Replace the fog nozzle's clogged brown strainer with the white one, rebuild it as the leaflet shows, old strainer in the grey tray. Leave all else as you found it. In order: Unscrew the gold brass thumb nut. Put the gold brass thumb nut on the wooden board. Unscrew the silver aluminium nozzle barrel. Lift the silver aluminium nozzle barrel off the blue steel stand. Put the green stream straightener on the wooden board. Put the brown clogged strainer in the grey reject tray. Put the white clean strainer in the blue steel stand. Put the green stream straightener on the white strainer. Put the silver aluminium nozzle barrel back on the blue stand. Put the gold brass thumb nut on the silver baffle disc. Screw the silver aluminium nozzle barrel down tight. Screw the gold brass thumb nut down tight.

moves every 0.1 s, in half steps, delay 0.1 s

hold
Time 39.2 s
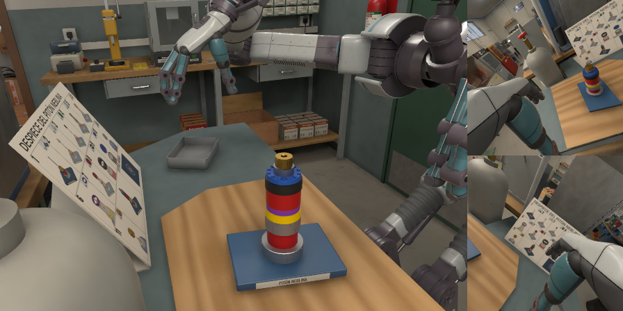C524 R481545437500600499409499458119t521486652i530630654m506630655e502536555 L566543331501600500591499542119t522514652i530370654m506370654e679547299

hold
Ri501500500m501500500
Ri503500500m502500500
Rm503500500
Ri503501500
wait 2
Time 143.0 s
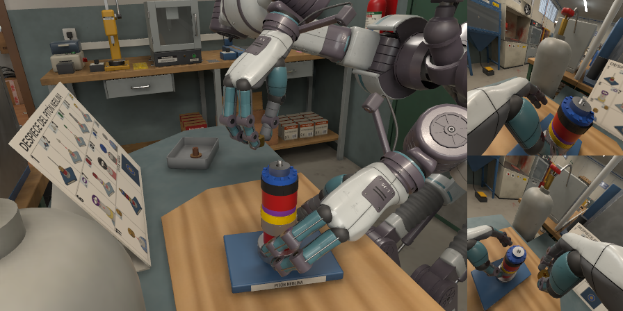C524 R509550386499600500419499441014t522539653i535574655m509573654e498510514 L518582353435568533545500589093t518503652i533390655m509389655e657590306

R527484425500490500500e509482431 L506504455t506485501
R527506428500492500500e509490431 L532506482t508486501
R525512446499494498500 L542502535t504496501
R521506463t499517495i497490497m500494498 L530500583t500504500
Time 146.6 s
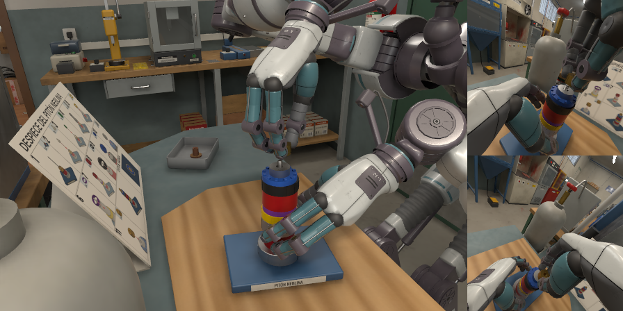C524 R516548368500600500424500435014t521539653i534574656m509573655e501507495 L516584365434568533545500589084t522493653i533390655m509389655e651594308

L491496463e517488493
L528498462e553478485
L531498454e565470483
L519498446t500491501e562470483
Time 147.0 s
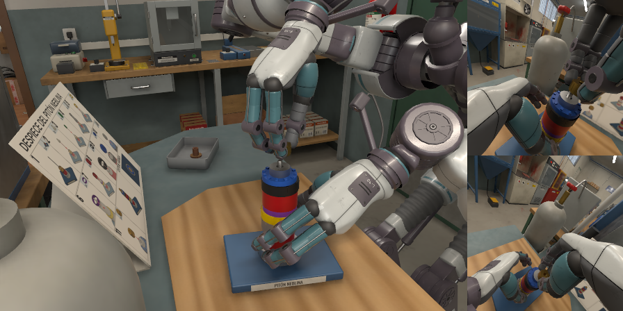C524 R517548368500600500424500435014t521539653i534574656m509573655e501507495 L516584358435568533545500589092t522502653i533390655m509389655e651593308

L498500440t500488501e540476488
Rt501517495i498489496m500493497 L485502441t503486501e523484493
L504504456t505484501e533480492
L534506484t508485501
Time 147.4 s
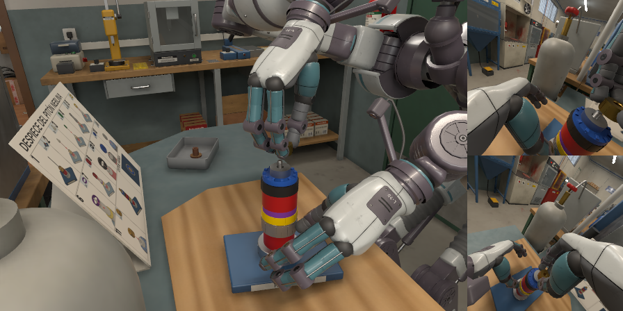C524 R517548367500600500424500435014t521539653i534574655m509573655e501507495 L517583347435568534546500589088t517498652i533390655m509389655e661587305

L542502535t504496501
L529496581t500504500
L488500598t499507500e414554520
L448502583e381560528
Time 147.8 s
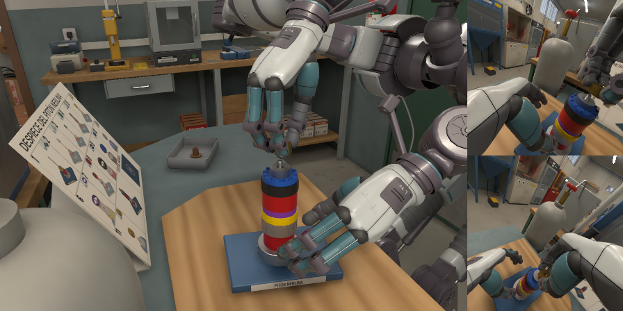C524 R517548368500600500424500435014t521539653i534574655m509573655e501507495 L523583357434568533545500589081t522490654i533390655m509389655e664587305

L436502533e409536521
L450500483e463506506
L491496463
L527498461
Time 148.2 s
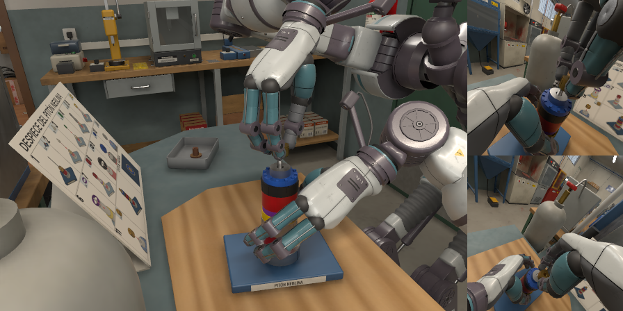C524 R516549368500600500424500435014t521539653i534574655m509573655e501507495 L512584362435568533545500589088t522498653i533390655m509389655e646595309

L531498454
L526500451t497490501
L534500478t497487501
L543502513t498484501
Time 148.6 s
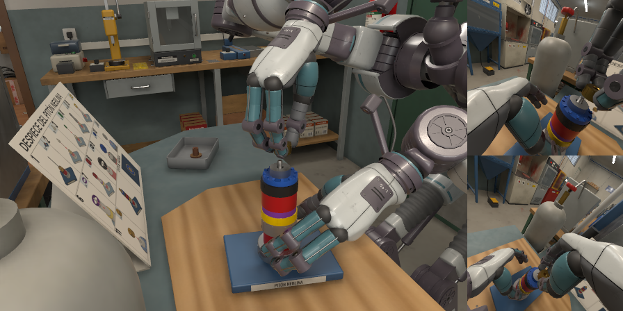C524 R517548368500600500424500435014t521539653i534574655m509573655e501507495 L519583355435568533545500589088t521498653i533390655m509389655e659590306

L533500522t500491500e522486494
Lt501501500e510490496
Lt501504500
hold
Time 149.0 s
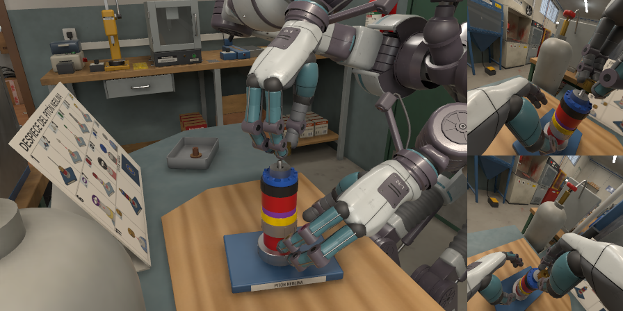C524 R517548368500600500424500435014t521539653i534574655m509573655e501507495 L524583357434568533545500589081t521491653i533390655m509389655e662588306

hold
L500500500
L498500501t500499500i500501500m500502500
L491498511t500496500i500504500m500505500
L483498520
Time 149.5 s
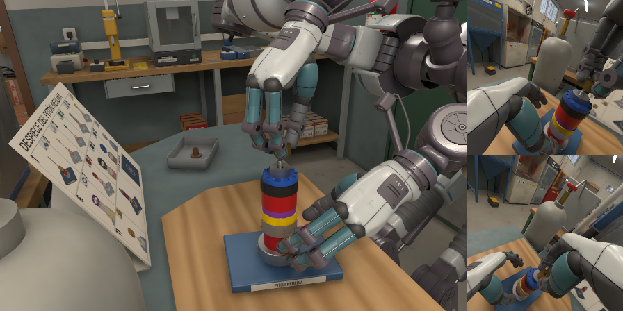C524 R517548368500600500424500435014t521539653i534574655m509573655e501507495 L523583358435568533545500589083t521493653i533390655m509390655e660589306

L479500524t500496500i500504500m500505500
L477500525t500496500i500504500m500505500
L477498525i501504500m500505500
L480498523t500497500i501504500m500505500
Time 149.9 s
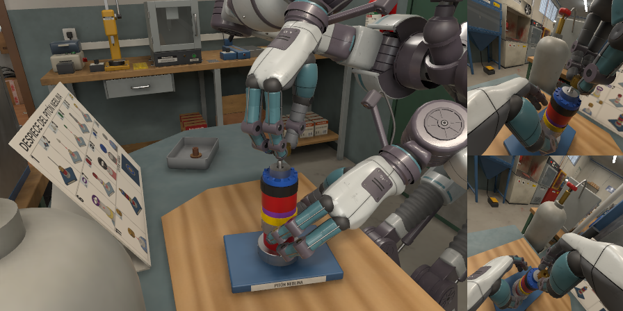C524 R516548367500600500424500435014t521539653i534574655m509573655e501507495 L519583362435568533545500589073t521489653i533395655m509396655e653593308

L489498515t500496500i500505500m500506500
Li500505500m500506500
Lt500496500i500505500m500506500
Lt500496500i500505500m500506500
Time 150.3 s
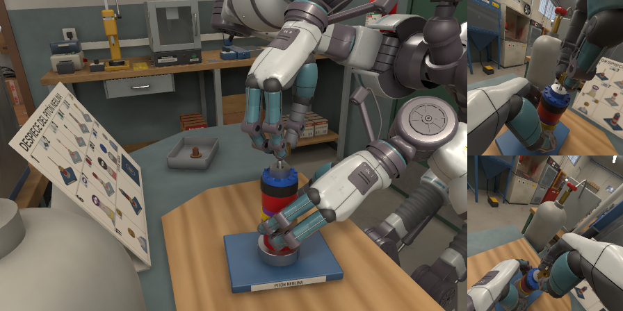C524 R516548368500600500424500435014t521539653i534574655m509573655e501507495 L516583365435568533545500589063t521485653i534401655m509403655e647596309

Lt500496500i500505500m500501500
Lt500496500i500506500m500500499
Lt500496500i500501500
Lt500496500
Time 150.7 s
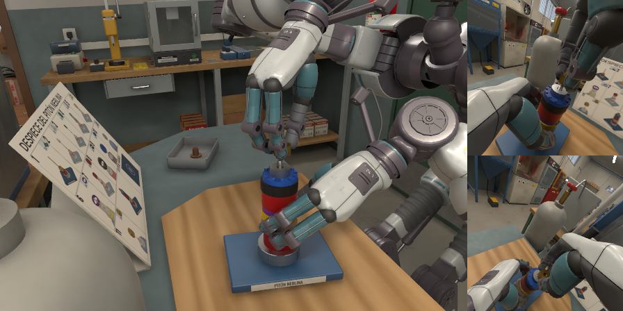C524 R517548367500600500424500435014t521539653i534574655m509573655e501507495 L516583365435568533545500589054t521480653i534406655m509405655e648596309

Lt500499500i500502500m500501500
Lt501490499i499508499m499506499
Lt501479496i499514498m499512498
Lt502471493i498517496m499515496
hold
L500502500500502500500t502471493i498518496m500515496
L500506500500506500500
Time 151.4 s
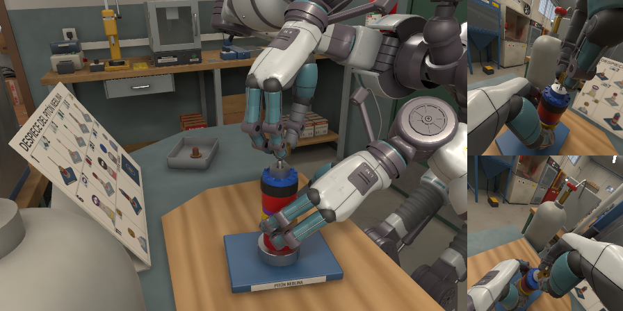C524 R516548368500600500424500435014t521539653i534574655m509573655e501507495 L516583365435568533545500589049t521477653i534407654m509407654e647596309

L502508499500510500500
L499510498500514500500e528484489
L499508498501518502500
L499506498503520500500
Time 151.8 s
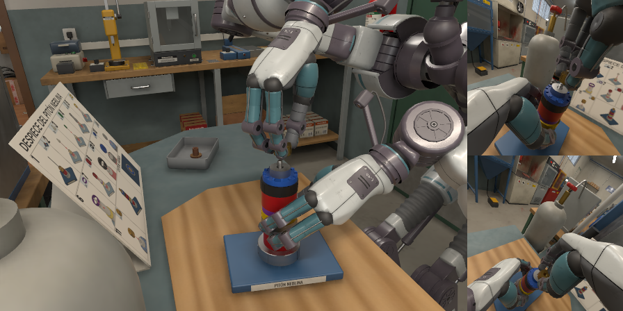C524 R517548368500600500424500435014t521539653i534574655m509573655e501507495 L516583365437568537552501585049t524477653i534408654m509408653e651594308

L499506498502516499500
L500506500502512499500
L500506500502510499500t498470493i498517497
L500506500502510499500
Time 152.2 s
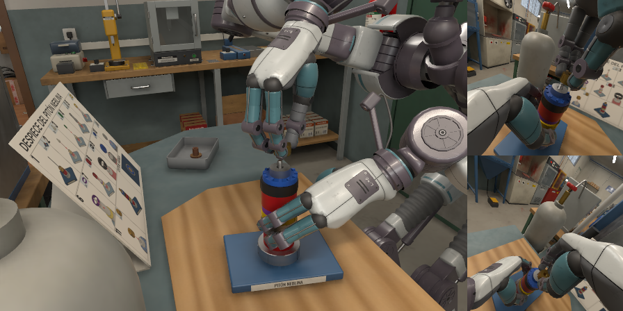C524 R517548368500600500424500435014t521539653i534574655m509573655e501507495 L516583365441568544560501580049t524477653i534408654m509408653e655591307

L500506500503508500500
L500506500503508500500
L500506500500510500500t497470493
L500506500500510500500
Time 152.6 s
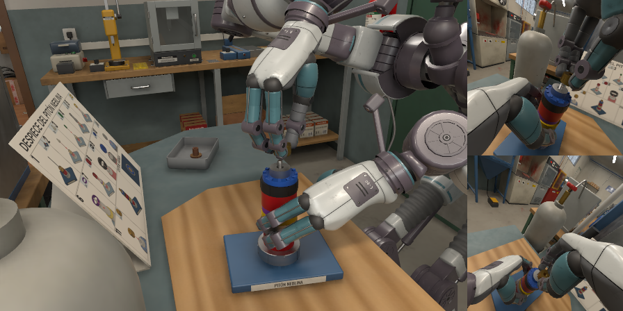C524 R517548368500600500424500435014t521539653i534574655m509573655e501507495 L516583365443568547564501577049t524477653i534408655m509408653e657589306

Rt502517495m500493496 L500506500502510499500
L500506500502510499500
L500506500502508499500
L500506500502510499500t496470493
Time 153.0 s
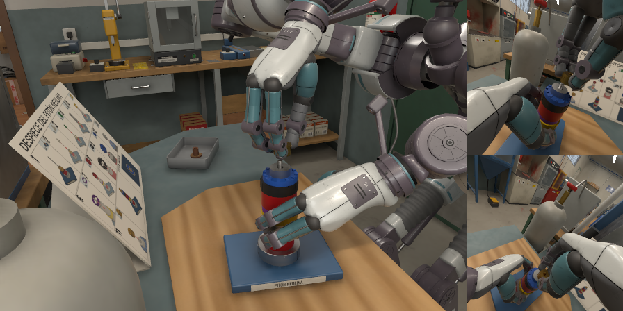C524 R517548368500600500424500435014t522539653i534574655m509573654e501507495 L516584365446568550568501573049t524477653i534408655m509408653e659588305

L500506500502516499500
L499506498500520500500
L500506500500516500500
L500500500500494500500t494470492i498516497m500512498
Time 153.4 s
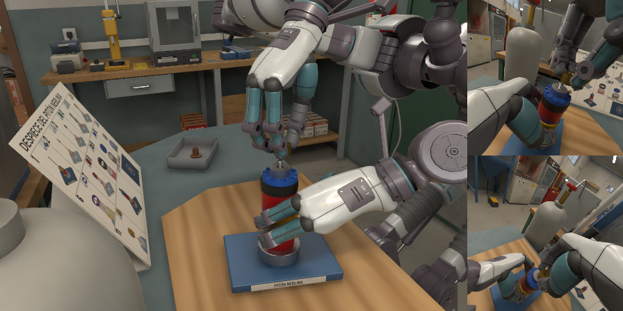C524 R517548368500600500424500435014t522539653i534574655m509573654e501507495 L516584365451568554575501566049t525478654i534408655m509409653e660586305

hold
hold
hold
hold
R500502497
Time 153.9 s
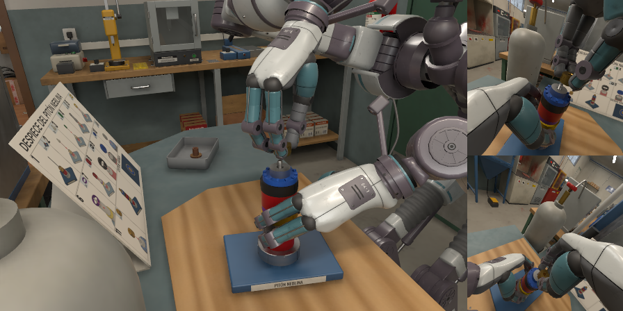C524 R517548368500600500424500435014t522539653i534574655m509573654e501507495 L516583365449568552572501570049t523477653i534409655m509408653e659587305

R499504496
R499506493
R500508494
R502510499 Lt494470493
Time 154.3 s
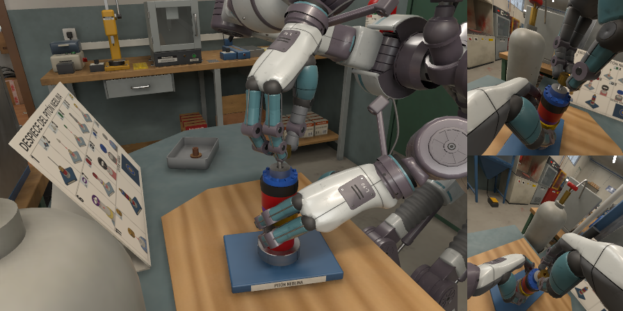C524 R516549367500600500424500435014t522539653i534574655m509573654e501507495 L516583365449569552572501570049t523477653i534409655m509408653e659587305

R500512500
R500512500
R500512500
R499500498t500517495m500494498 L499500498500500500500
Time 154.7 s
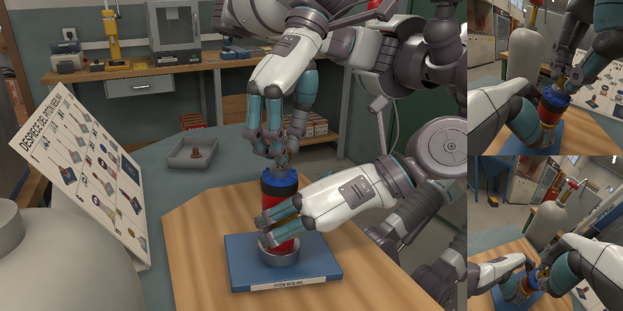C524 R517551367500600500424500435014t523539653i534574655m509573653e501508494 L516583365449569552572501570049t522477653i534409655m509408654e659587305

hold
hold
hold
L502502499
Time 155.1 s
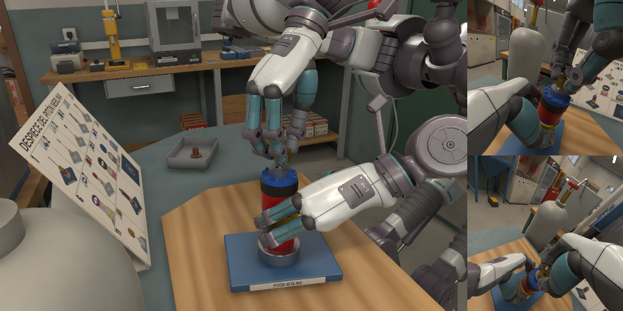C524 R516550367500600500424500435014t522539653i534574655m509573654e500508494 L516583365449569552571500570049t521477653i534409655m509408654e659587305

hold
hold
hold
hold
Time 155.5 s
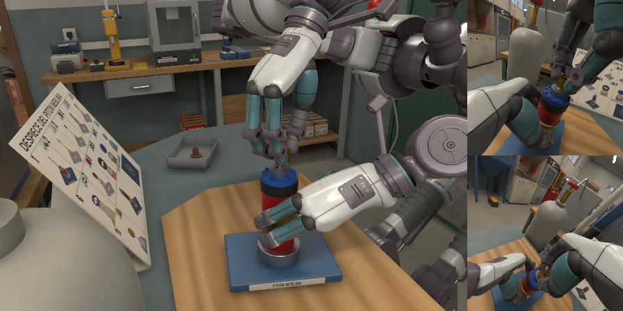C524 R516550367500600500424500435014t522539653i534574655m509573654e500508494 L516583365449569552571500570049t521477653i534408655m509407654e659587305

hold
hold
hold
hold
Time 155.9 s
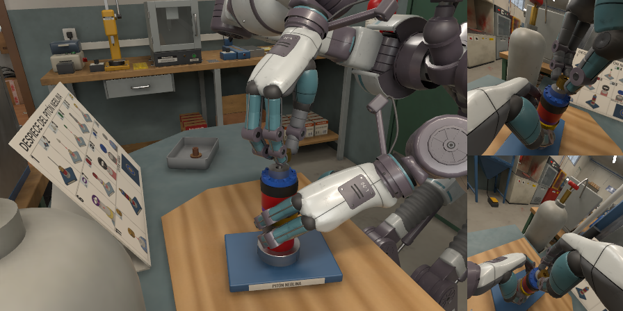C524 R516550367500600500424500435014t522539653i534574655m509573654e500508494 L516583365449569552571500570049t521477653i534408655m509407654e659587305

hold
hold
R499502498
R496504498
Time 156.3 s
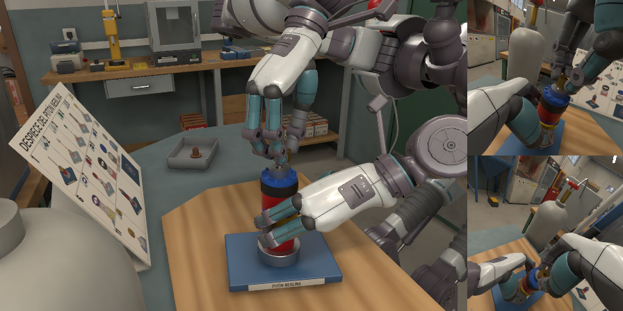C524 R516550367500600500424500435014t522539653i534574655m509573654e501508494 L516583365449569552571500570049t521477653i534408655m509407654e659587305

R497504497
R500504497
R503504497
R506504498
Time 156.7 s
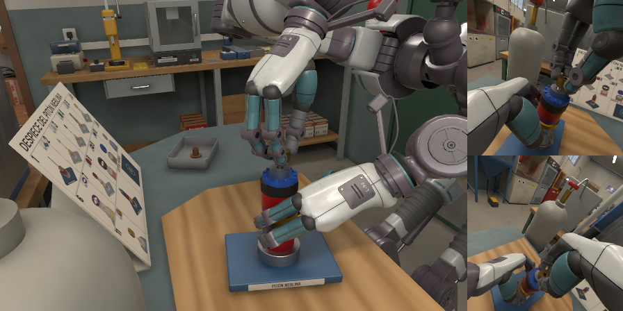C524 R516550366500600500424500435014t522539653i534574655m509573654e500509494 L516583365449569552571500570049t520477653i534408655m509407654e659587305

hold
R506504500
R504504505
Rt499517495
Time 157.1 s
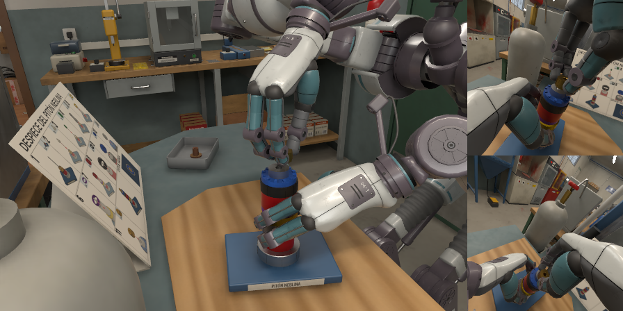C524 R517550366500600500424500435014t522539653i534574655m509573654e501509494 L516583365449569552571500570049t520477653i534408655m509407654e659587305

R498506504
R497506505
R495504504
R494504502
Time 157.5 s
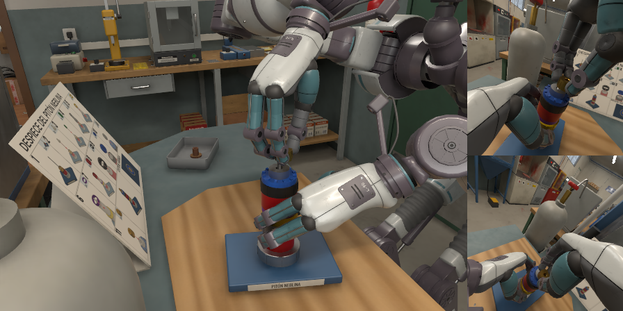C524 R517550367500600500424500435014t522539653i534574655m509573654e500509495 L516583365449569552571500570049t520476653i534408655m509407654e659587305

R493506498
R495506497 Lt498472493i498517496m500515497
R496506495
R498506494
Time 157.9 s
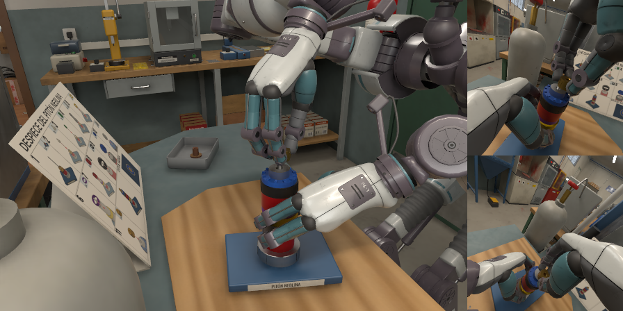C524 R516550367500600500424500435014t522539653i534574655m509573654e500509495 L516583365449569552571500570049t520476653i534408655m509406654e659587305

R500506497
R504506499
hold
hold
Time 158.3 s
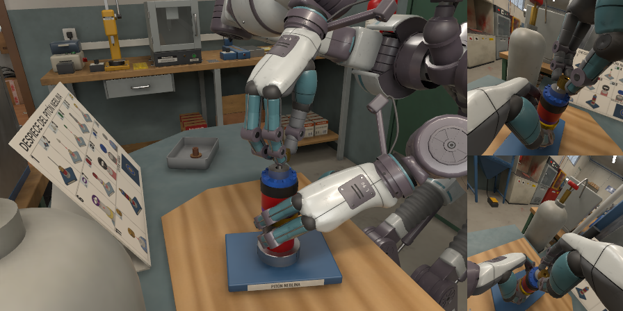C524 R516550367500600500424500435014t522539653i534574655m509573654e500509494 L516583365449569552571500570049t520476653i535408655m509406655e659587305

hold
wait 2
Lt499472493m500515496
hold
hold
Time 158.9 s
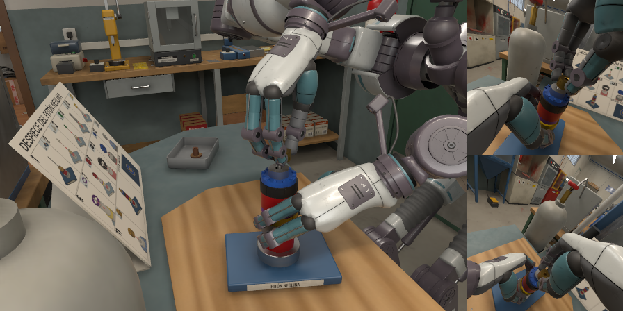C524 R516550367500600500424500435014t522539653i534574655m509573654e500509494 L516583365449569552571500570049t520476653i535408655m509406655e659587305

hold
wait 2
R500508500
R500510500
R498512501 Lt500472493i497518496
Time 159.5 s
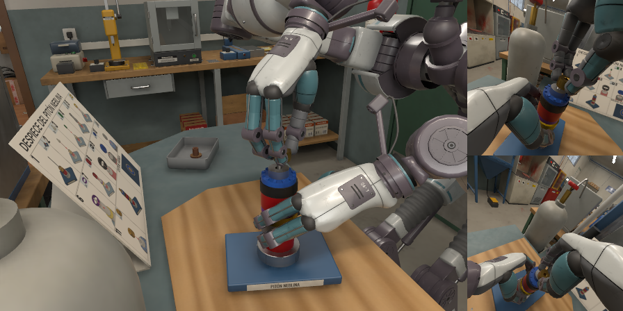C524 R516551367500600500424500435014t522539653i534574655m509573654e500509494 L516583365449569552572500570049t520476653i535408655m509406655e659587305

R500500500500500500500 L500500500500500500500
hold
hold
hold
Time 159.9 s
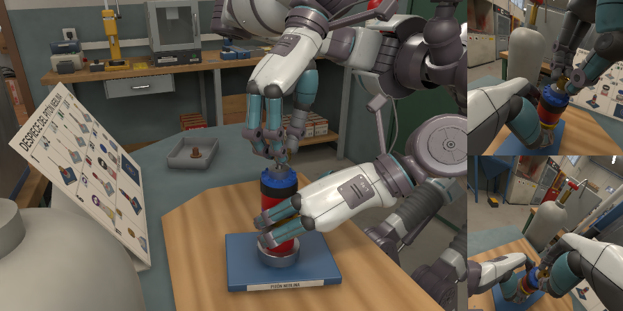C524 R517550367500600499424500435014t521539653i534574655m509573654e500509494 L516583365450569552571499570049t520476653i534408655m509406654e659587305

hold
hold
hold
hold
Lt501472493
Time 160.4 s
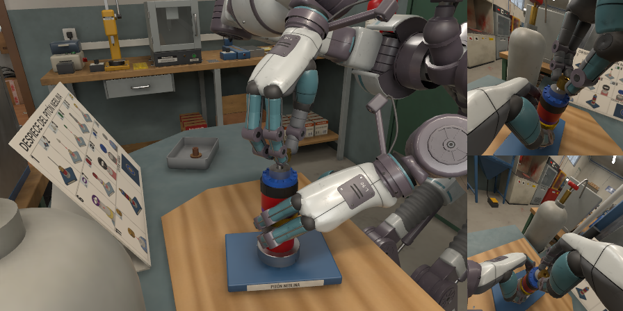C524 R516550367500600499424500435014t521539653i534574655m509573654e500509494 L516583365450569552571500570049t520476653i534408655m509406654e659587305

hold
Rt501518495m500495498
hold
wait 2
R497504497
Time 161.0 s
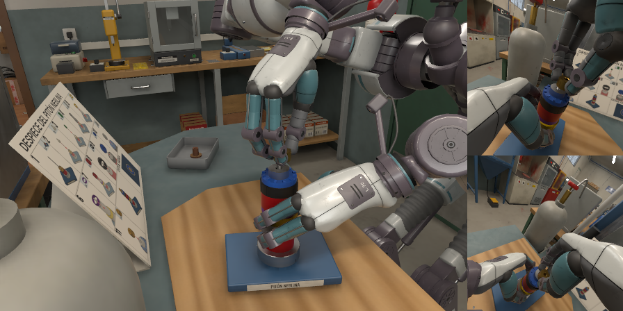C524 R516550367500600499424500435014t522539653i534574655m509573654e500509494 L516583365450569552571500570049t520476653i534408655m509406654e659587305

R493504495
R496504495 Lt502472493
R500504494
R505504496
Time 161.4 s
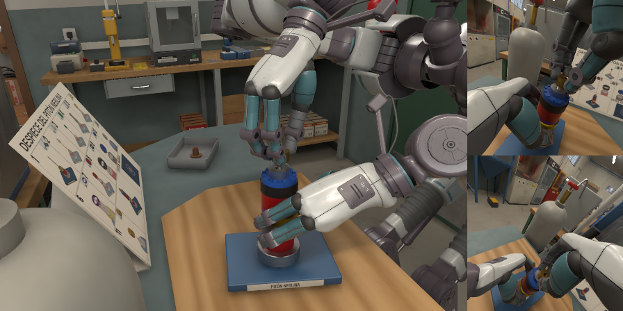C524 R516550366500600499424500435014t522539653i534574655m509573654e500509494 L516583365450569552571500570049t521476653i534408655m509406654e659587305

R505504496
R506504498
R507506499
R508504501
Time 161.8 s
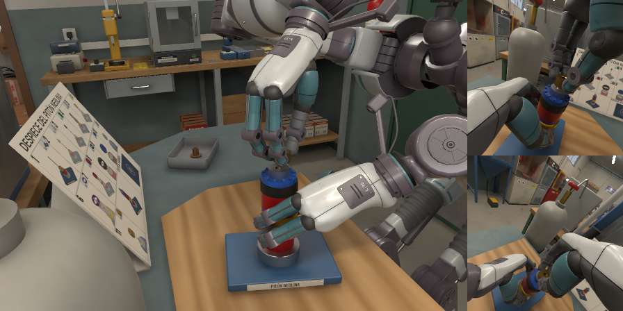C524 R517550366500600499424499435014t522539653i534574655m509573654e500509493 L516583365450569552572500570049t521476653i534408655m509406654e659587305

R507504502
R505506503
R505506506502500499500
R504504507
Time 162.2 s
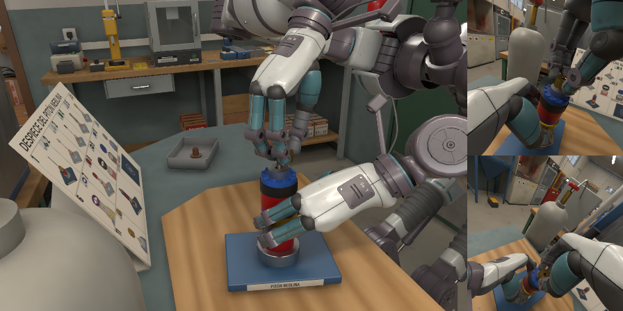C524 R518550366500600499424499435014t522539653i534574655m509574654e500509493 L516583365450569552572500570049t521476653i534408655m509406654e659587305

R500504506
R497506505
R497506505
R495506504
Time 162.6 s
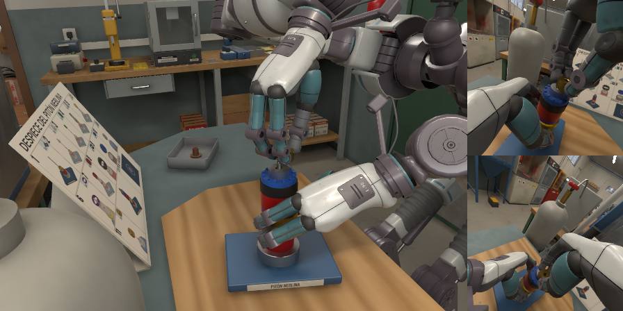C524 R518551367500600500424500435014t522539653i535574655m509574654e500509494 L516583365449569552572500570049t521476653i534408655m509406654e659587305

R493506504
Lt503472494
R493506501
R493506498
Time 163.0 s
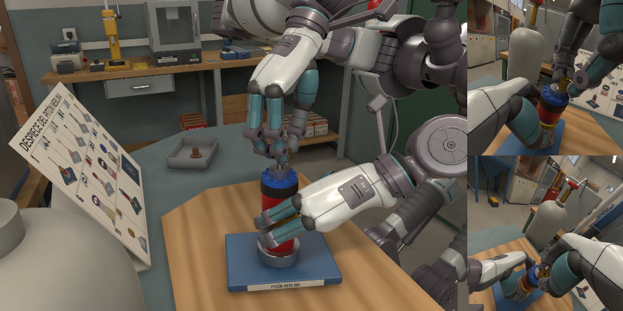C524 R517551368500600500424500435014t522539653i534574655m509574654e500510495 L516583364449569552571500570049t521476653i534408655m509406654e659587305

R492506497
R493506495
R496506495
R498506494
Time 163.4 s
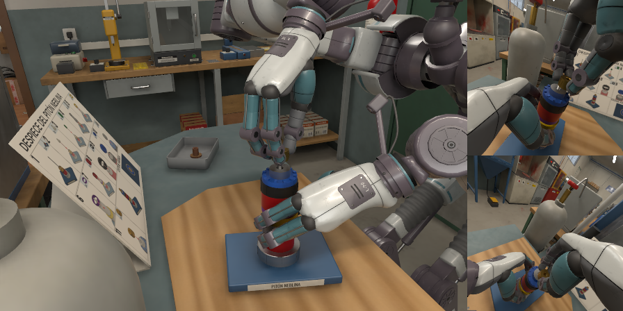C524 R516550367500600500424500435014t522539653i534574655m509573654e500510495 L516583365450569552572500570049t521476653i534408655m509406654e659587305

R500506494
R505506496
R507506499
R507508499
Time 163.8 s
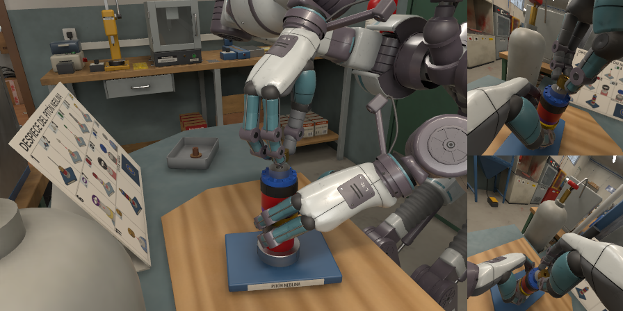C524 R516550367500600500424500435014t522539653i534574655m509574654e500510494 L516583365450569552572500570049t521477653i534408655m509407654e659587305

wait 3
R503506500
hold
hold
Rt502518494
hold
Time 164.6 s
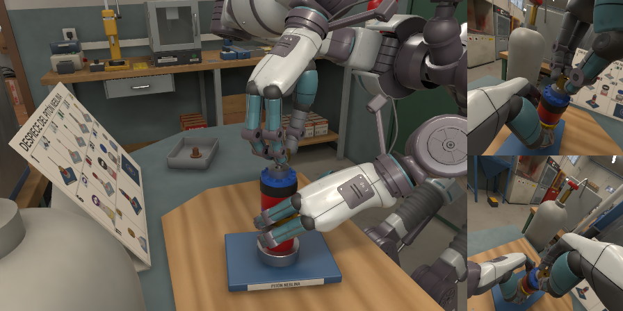C524 R516550367500600500424500435014t522539653i534574655m509574654e500510494 L516583365449569552572500570049t522477653i534408655m509407654e659587305

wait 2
R502508499
R500510500
hold
R502500499500500500500 L500500500
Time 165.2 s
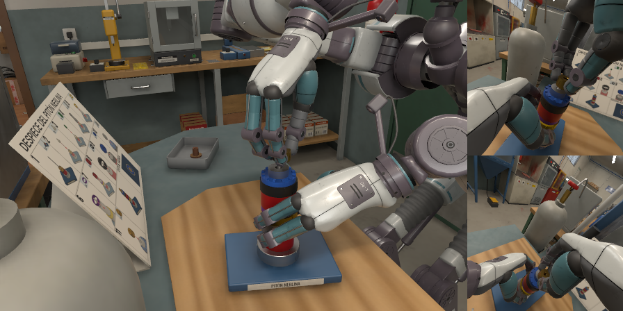C524 R516551367500600500424500435014t522539653i534574655m509574654e500510494 L516583365449569552572500570049t522477653i534408655m509407654e659587305

R502502499
hold
hold
hold
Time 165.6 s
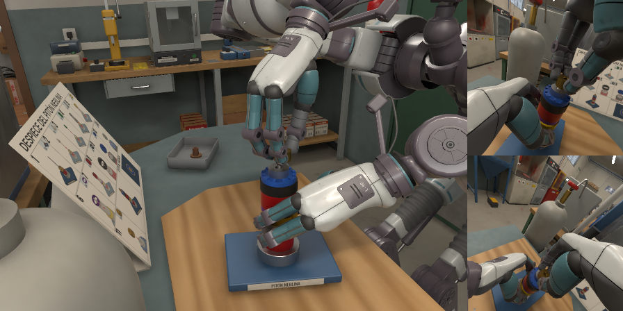C524 R517550367500600499424499435014t522539653i535574655m509574654e500510494 L516583365449569552572500570049t522477653i534408655m509407654e658587305

hold
R503498497
R500492497
R496490495
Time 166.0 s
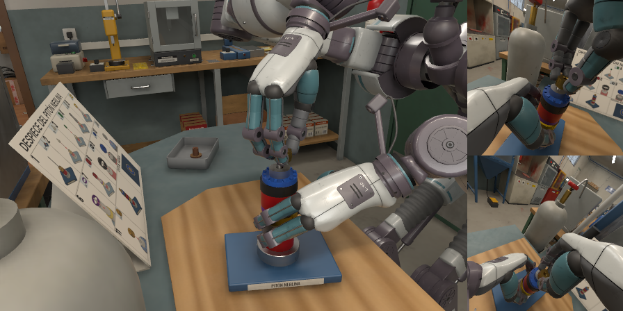C524 R517550366500600500424500435014t522540653i535574655m509574654e500510494 L516583365449569552572500570049t522477653i534408655m509407654e658587305

R493492495
R496496498
hold
hold
